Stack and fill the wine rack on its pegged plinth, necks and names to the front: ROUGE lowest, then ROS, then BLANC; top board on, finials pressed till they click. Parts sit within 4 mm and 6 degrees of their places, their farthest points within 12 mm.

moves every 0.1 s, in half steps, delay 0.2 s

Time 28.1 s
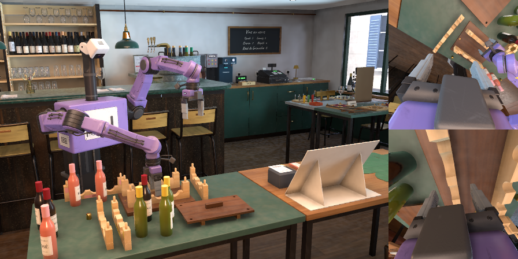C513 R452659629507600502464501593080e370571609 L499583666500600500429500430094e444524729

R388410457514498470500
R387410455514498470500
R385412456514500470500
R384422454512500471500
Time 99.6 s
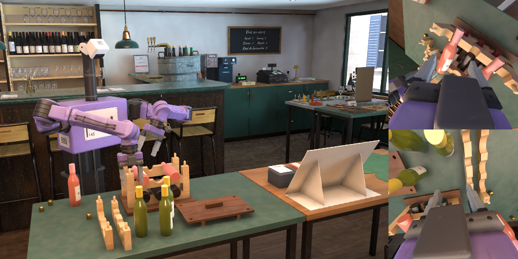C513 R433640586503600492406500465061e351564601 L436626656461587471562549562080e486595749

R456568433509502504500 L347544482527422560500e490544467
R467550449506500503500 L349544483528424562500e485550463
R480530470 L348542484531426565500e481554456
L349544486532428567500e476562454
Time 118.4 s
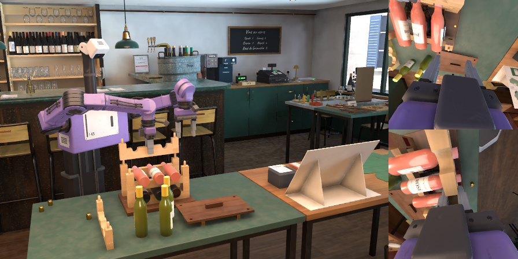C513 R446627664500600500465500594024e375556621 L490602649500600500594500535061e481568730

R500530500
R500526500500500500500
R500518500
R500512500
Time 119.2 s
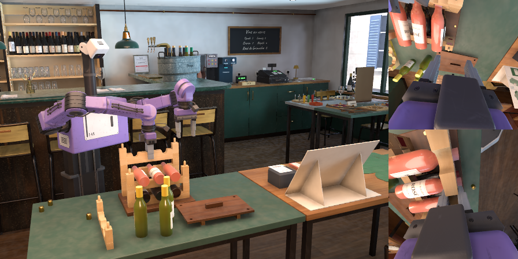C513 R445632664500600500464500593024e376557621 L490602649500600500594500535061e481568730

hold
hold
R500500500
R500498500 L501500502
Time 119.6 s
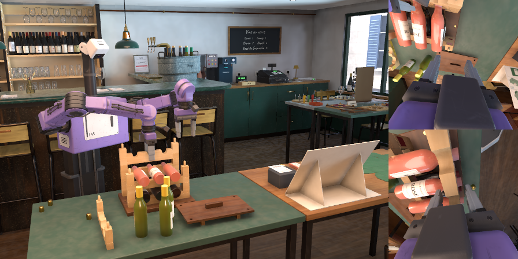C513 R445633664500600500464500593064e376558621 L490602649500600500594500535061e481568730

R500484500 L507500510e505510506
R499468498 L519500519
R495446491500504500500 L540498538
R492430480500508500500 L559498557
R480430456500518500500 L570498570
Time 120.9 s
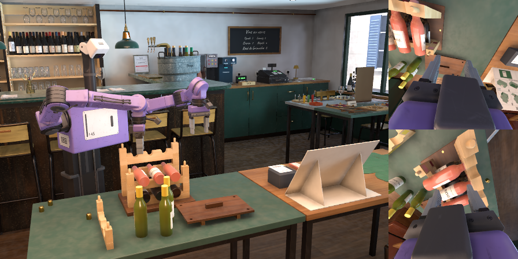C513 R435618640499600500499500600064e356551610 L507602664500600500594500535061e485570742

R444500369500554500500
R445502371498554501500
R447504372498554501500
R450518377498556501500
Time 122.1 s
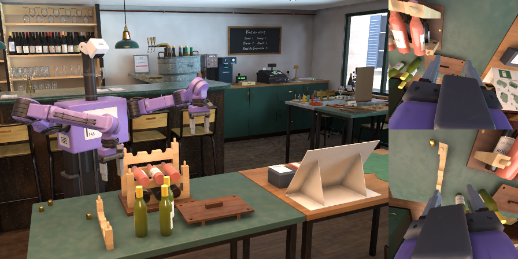C513 R414634589500600500575500567064e333563597 L507602665500600500594500535061e485570742

R470596430499548498500
R476578445497538499500
R482556460497528499500
R490534476
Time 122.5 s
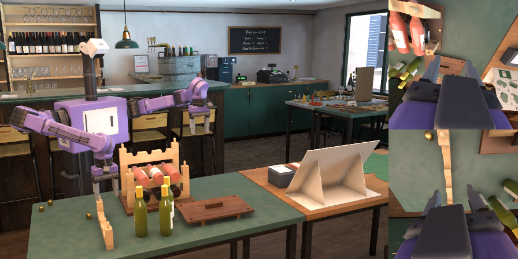C513 R410650578500600500590500545064e332570595 L507602664500600500594500535061e485570742

R494518488500508500500
R499506494500504500500
hold
R500500500
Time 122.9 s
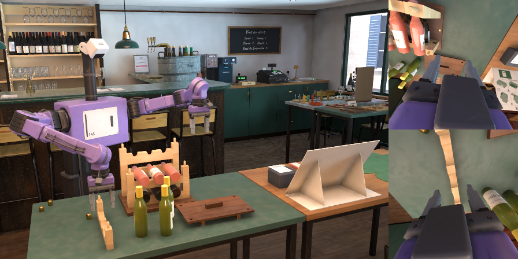C513 R408656574500600500593500536064e332572595 L507602665500600500594500535061e485570742

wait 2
R501512502
R501526502
R501552502
R499572503
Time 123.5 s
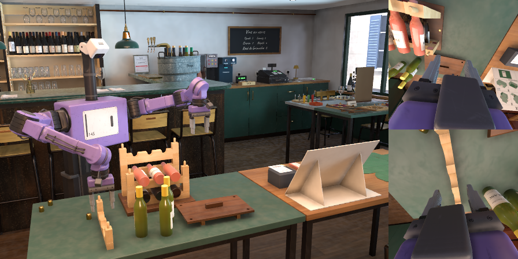C513 R408656574500600500594500535064e332573595 L507602665500600500594500535061e485570742

R499586503
R499590503
R499584503
R502572504
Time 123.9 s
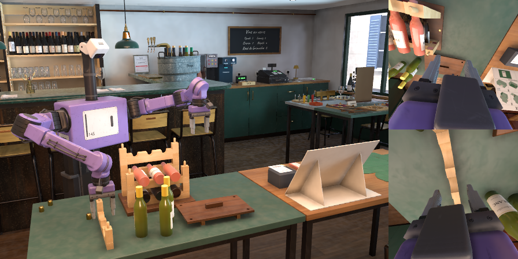C513 R408666574499600500594501535064e335578594 L507602665500600500594500535061e485570742

R501554502
R501538502
hold
hold
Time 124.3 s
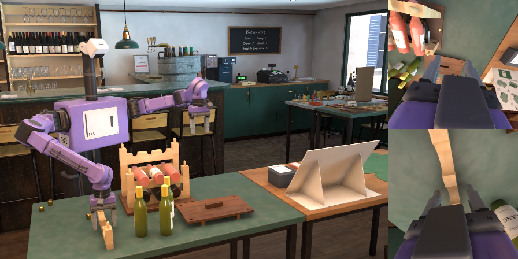C513 R408677575499600500594501535064e337583594 L507602665500600500594500535061e485570742

hold
hold
R500500500500500500460
R498500501500500500460
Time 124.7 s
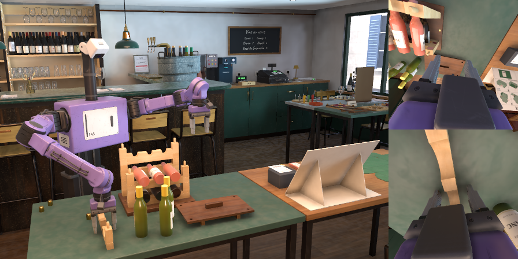C513 R408679575500600500594500535064e337583594 L507602665500600500594500535061e485570742

R498500501500500500460
R498500501500500500471
R500500500
hold
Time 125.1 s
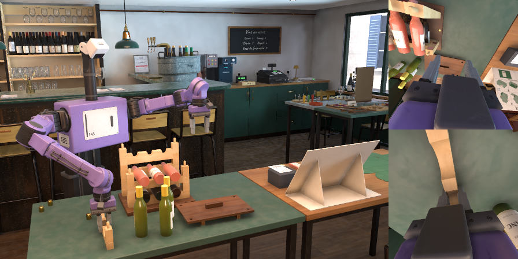C513 R408679575500600500594500535024e337583594 L507602665500600500594500535061e485570742

R500498500
R500484500
R500462500
R500424500
R500388500
R501352502500496500500
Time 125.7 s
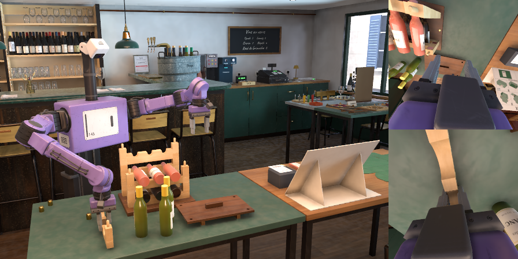C513 R408675575500600500594500535024e336581594 L507602664500600500594500535061e485570742

R503330505500492500500
R508316512501478502500
R515314519501462502500
R527326535501442502500
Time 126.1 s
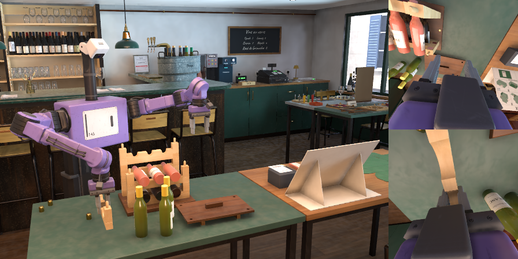C513 R408653575500600500592500539024e331571595 L507602665500600500594500535061e485570742

R543346552501426502500
R565382577500414500500
R585418598500410500500
R605454619500408500500
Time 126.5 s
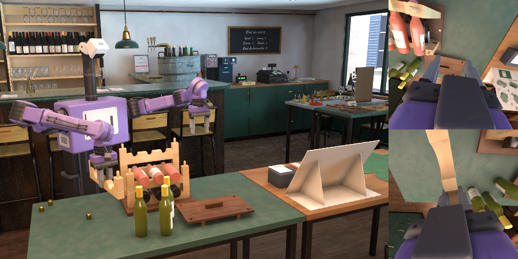C513 R414629581500600500575501566024e333560598 L507602665500600500594500535061e485570742

R616478633500406500500
R623492641500406500500
R625498645502406499500
R626502647502406499500
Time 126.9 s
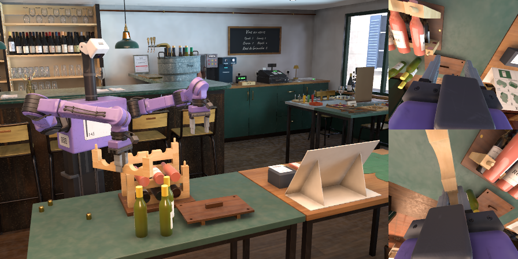C513 R429623599499600499536501593024e347556603 L507602665500600500594500535061e485570742

R624504643502408499500
R614510633501416497500
R600514615501428497500
R575516588501446497500
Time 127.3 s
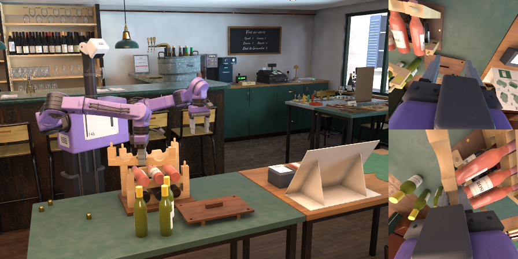C513 R448624620499600500489500599024e365557612 L507602665500600500594500535061e485570742

R550516557501464497500
R527510531499480498500 L497498499
R512506514
R503502505500496500500
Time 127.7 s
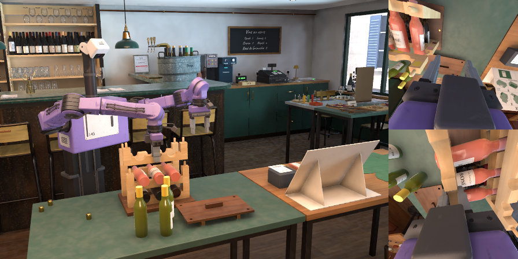C513 R457626631500600500466500594024e375560618 L507602665500600500594500535061e485570742

R501500502
hold
hold
R500504500
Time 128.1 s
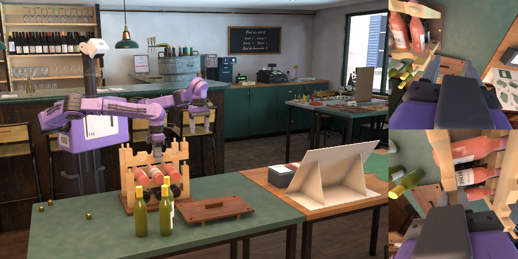C513 R458626632500600500464500593024e376560619 L507602665500600500594500535061e485570742

R500508500
R500514500
R500520500
R500524500
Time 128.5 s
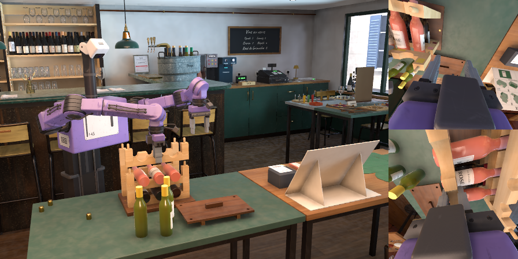C513 R458627632500600500464500593024e376560619 L507602665500600500594500535061e485570742

R498526501
R499528498
R500532500502500499500
R500532500
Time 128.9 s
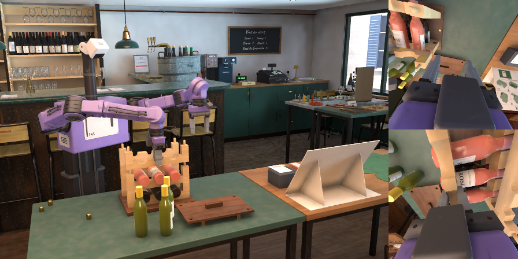C513 R458631632500600500464500593024e376562618 L506602665500600500594500535061e485570742

R500526500
R500518500
hold
R500506500
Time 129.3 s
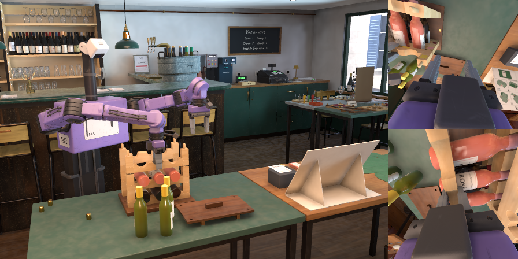C513 R458635632500600500464500593024e377564618 L507602665500600500594500535061e485570742

hold
hold
R500502500500500500540
R500502500500500500540
R500502500500500500540
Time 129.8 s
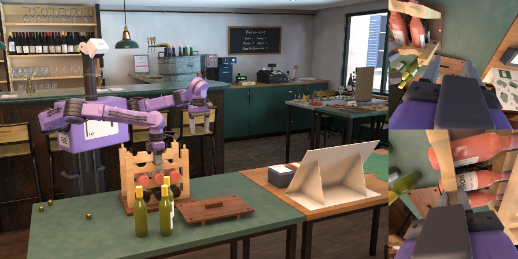C513 R458635632500600500464500593024e376564617 L506602665500600500594500535061e485570742

R500500500500500500516
hold
hold
R500496500
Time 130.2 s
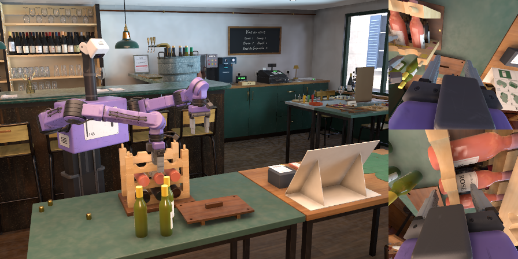C513 R458635632500600500464500593080e377565617 L507602665500600500594500535061e485570742

R499482498
R498464496499502498500
R492438484496508493500
R482420464491516487500
R467412432482528473500
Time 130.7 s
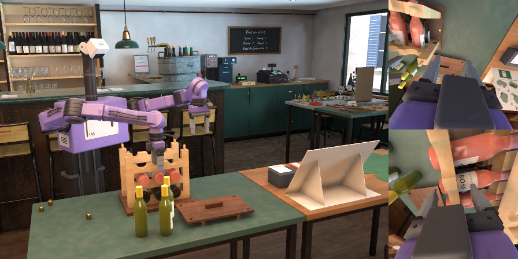C513 R458633631500600500465500593080e375563617 L507602665500600500594500535061e485570742

R450418400476540463500
R437434370472550449500
R426452353471556440500
R425480347472558433500
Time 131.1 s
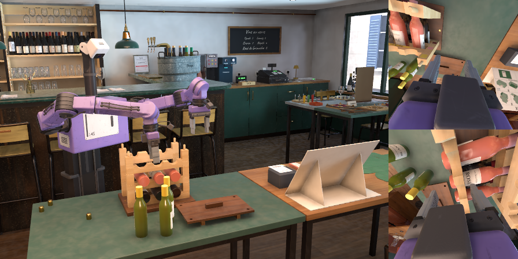C513 R453621622513599490479512597080e361555610 L507602665500600500594500535061e485570742

R426506353477558429500
R436544369481556424500
R447576388484554421500
R456610406489548418500
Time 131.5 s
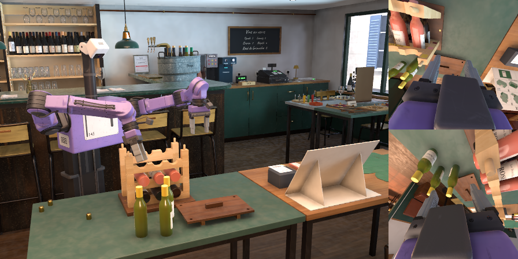C513 R443618599539587469515527595080e337556601 L506602665500600500594500535061e485570742

R463630420490544415500
R468634433495538417500
R471628443495530421500
R475604457498522436500
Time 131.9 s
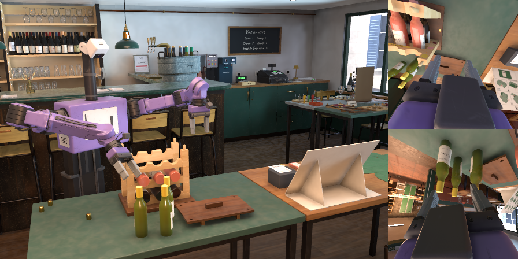C513 R436633584560563451548520585080e325572595 L507602665500600500594500535061e485570742

R480578470499514451500
R486548482500508469500
hold
hold
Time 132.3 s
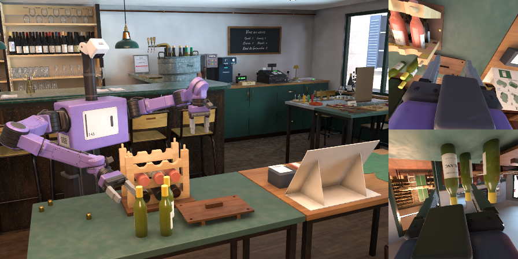C513 R432648577571542443562503578080e320587594 L506602664500600500594500535061e485570742

hold
hold
hold
hold
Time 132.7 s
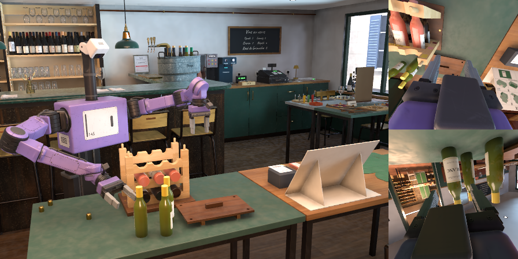C513 R432650576572538442563500578080e320589594 L507602665500600500594500535061e485570742

hold
R502498499
R503498496
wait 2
R500500500
hold
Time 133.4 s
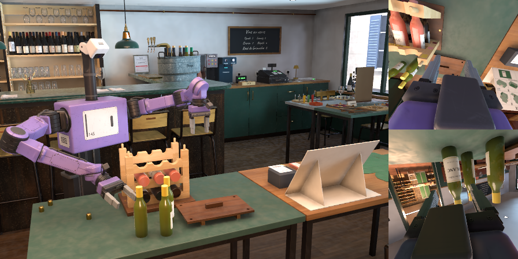C513 R432650576572538442563500578080e320589594 L507602665500600500594500535061e485570742

hold
R510508493
R523516484
R542532467
R559544454
R568554444498502501500
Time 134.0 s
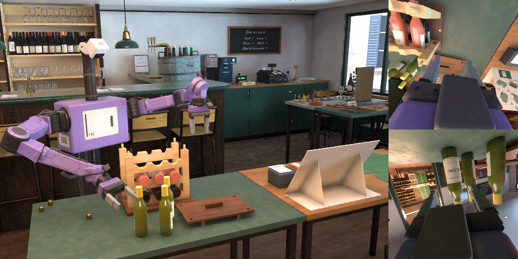C513 R435652574572538442563500578080e323589594 L506602665500600500594500535061e485570742

R573554444
R566550450
R558542456
R543532466
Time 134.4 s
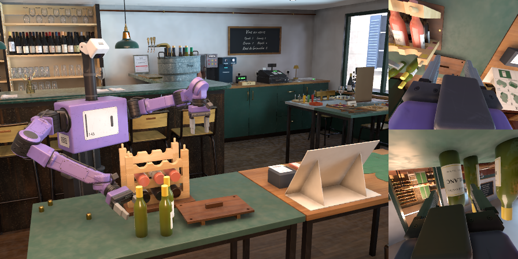C513 R445659566572538441563500577080e334594594 L507602665500600500594500535061e485570742

R530524475
hold
hold
R503502496
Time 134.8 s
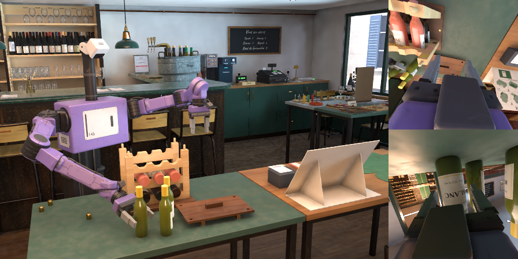C513 R451664561572537441563500577080e341597596 L507602665500600500594500535061e485570742

R502500499
hold
hold
R500500500500500500460
R500500500500500500460
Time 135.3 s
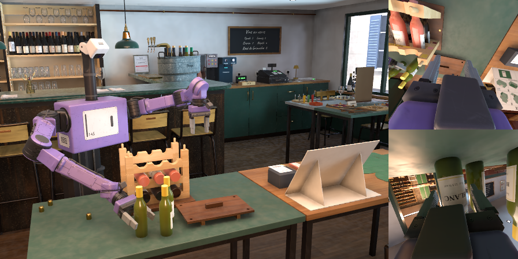C513 R451664561572537441563500577080e341598596 L507602665500600500594500535061e485570742

R500500500500500500460
R500500500500500500490
R500496500500500500490
R500482500500500500490
R500462500
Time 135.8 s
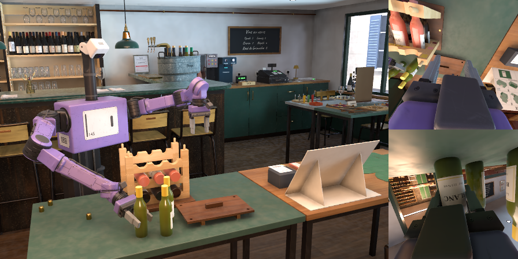C513 R451664561572537441563501577054e341598596 L507602665500600500594500535061e485570742

R500426500
R498400501
R498394501
R498410501
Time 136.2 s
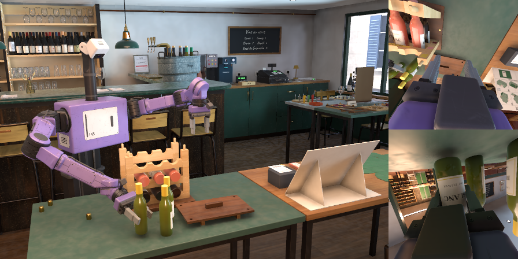C513 R451657561571538441564501577054e340593595 L507602664500600500594500535061e485570742

R498440501
hold
hold
hold
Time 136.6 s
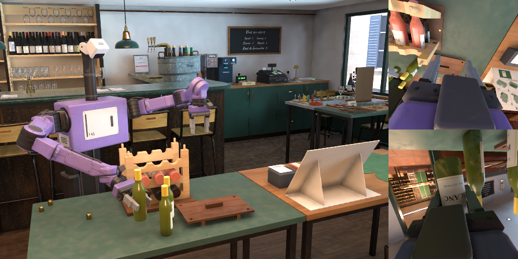C513 R451646561571538441563501577054e337587594 L507602664500600500594500535061e485570742

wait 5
R499496503
hold
hold
hold
R501490506497498506500
R505480513490494516500
R512460528481488532500
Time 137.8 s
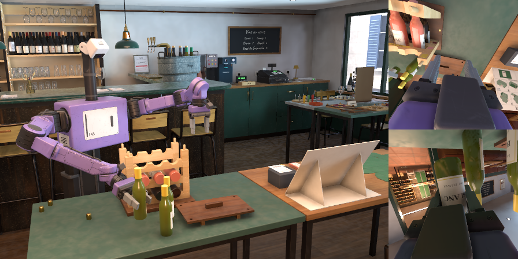C513 R451645561571538441563501577054e337586594 L507602664500600500594500535061e485570742

R520442539470480547500
R526426550462472562500
R529414555458466571500
R529408561456460577500
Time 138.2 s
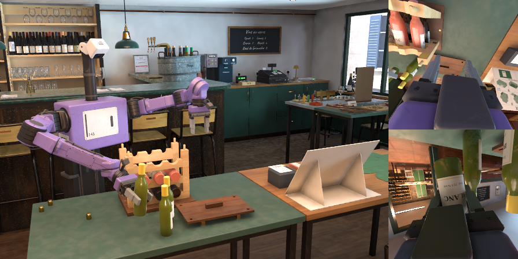C513 R453640564569543441557518580054e341576595 L507602664500600500594500535061e485570742

R530404563455456579500e560370564
R530408568457452578500
R531416572459450578500
R533434582462446578500
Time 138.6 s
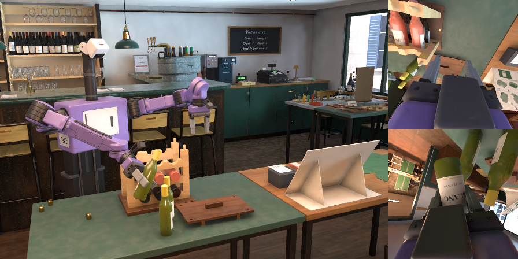C513 R457628573561555444527553581054e350557604 L507602664500600500594500535061e485570742

R534452593464444577500
R531474603467440576500
R526488611469438575500
R507498614473434575500
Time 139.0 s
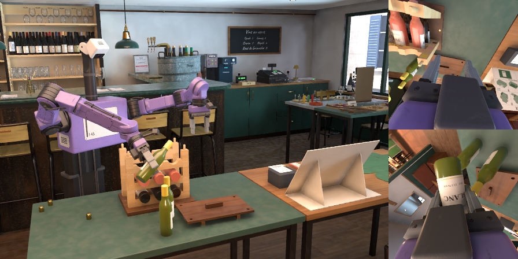C513 R462618585551567446481570569054e359545615 L507602664500600500594500535061e485570742

R486500613475432574500
R462500610479430572500
R443498608482428570500
R428498605484426569500
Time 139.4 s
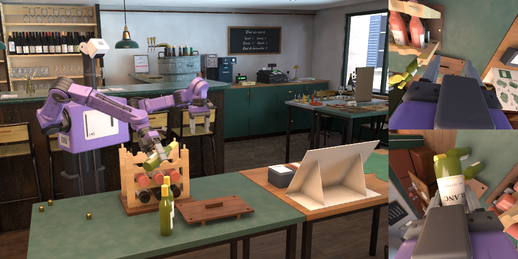C513 R464618601540577451436562545054e365541623 L507602664500600500594500535061e485570742

R419494600488424567500
R415488596489422566500
R412486591493424565500
R417488583496428558500
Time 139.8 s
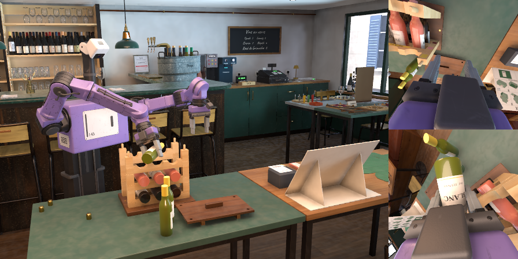C513 R454618616529586457408536511054e362536627 L507602665500600500594500535061e485570742

R427492572499436550500
R444498554499452537500
R464502535499468525500
R478502518500482513500
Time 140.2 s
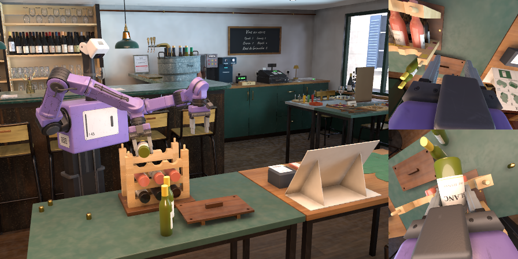C513 R442617629517591463404508475054e358533628 L507602665500600500594500535061e485570742

hold
hold
hold
R498498501
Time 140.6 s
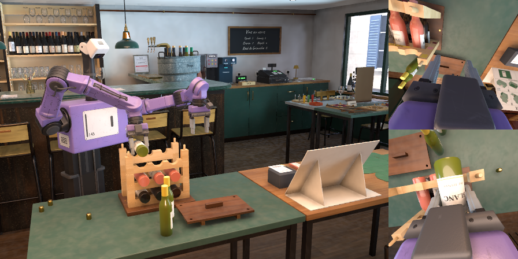C513 R439617632514593465406500465054e358532628 L507602665500600500594500535061e485570742

hold
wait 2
R500506500
R499516503
R498532501
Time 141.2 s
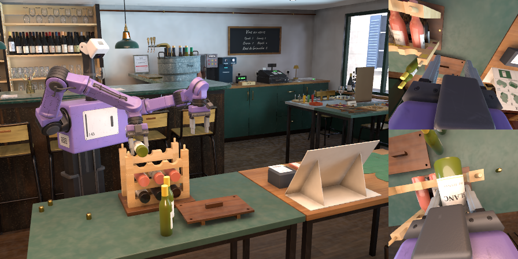C513 R439617632514593465407500465054e358532628 L507602665500600500594500535061e485570742

R498544501
R500552500
R500552500e522516500
R498546501
